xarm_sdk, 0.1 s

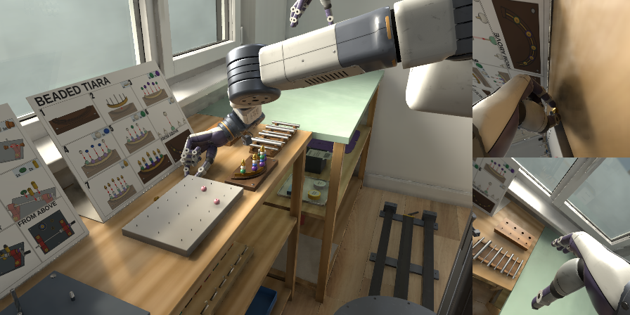R 431 -281 356, 0 0 -100, 100 0 0, 96, tips 15 -12 123, 21 106 124, 4 106 125, -13 107 122, -28 104 102. L 604 145 12, -7 79 -61, -100 -9 0, 4, tips 15 -33 125, 16 -61 126, 6 -43 74, -10 -40 66, -21 -39 59. Base. Camera 116 850 475, 41 -80 -44, -89 -45 -1
right.set_servo_cartesian([431.0, -281.1, 355.7, -180.0, 0.0, 90.0])
right.set_gripper_position(850)
right.move_thumb(14.9, -12.0, 123.1)
right.move_index(21.1, 105.7, 124.2)
right.move_middle(3.9, 106.3, 125.3)
right.move_ring(-12.5, 106.7, 121.6)
right.move_little(-28.1, 104.4, 102.2)
left.set_servo_cartesian([603.9, 144.9, 12.5, 179.6, 52.2, -85.4])
left.set_gripper_position(38)
left.move_thumb(15.4, -32.9, 124.8)
left.move_index(15.7, -61.2, 126.3)
left.move_middle(6.4, -43.1, 74.4)
left.move_ring(-10.0, -40.1, 66.2)
left.move_little(-21.2, -39.1, 59.5)
base.move(0.0, 0.0, 0.0)

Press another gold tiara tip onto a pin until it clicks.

right.set_servo_cartesian([431.1, -281.0, 355.7, -180.0, 0.0, 90.0])
left.set_servo_cartesian([603.7, 145.1, 11.7, 179.5, 52.1, -85.5])
left.set_gripper_position(2)
left.move_thumb(15.1, -35.5, 124.8)
left.move_index(16.4, -56.3, 126.0)
left.move_middle(6.3, -43.2, 74.6)
left.move_ring(-10.0, -40.2, 66.3)
left.move_little(-20.9, -39.0, 59.5)
